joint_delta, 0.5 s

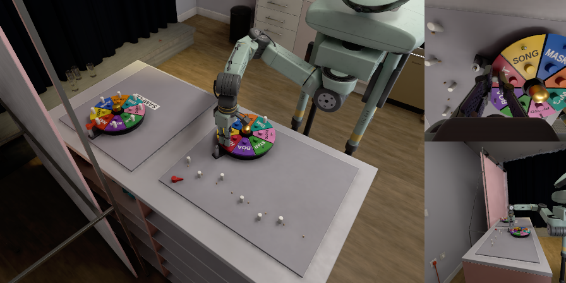R joints 90 109 -78 109 111 -94 107, 606 -234 76, 0 0 -100, -100 -8 0, 11. Torso joints 600. Base. Camera 1236 188 855, -55 -42 -72, -60 80 -1

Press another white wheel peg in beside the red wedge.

R503506506498507497499513 B500500500
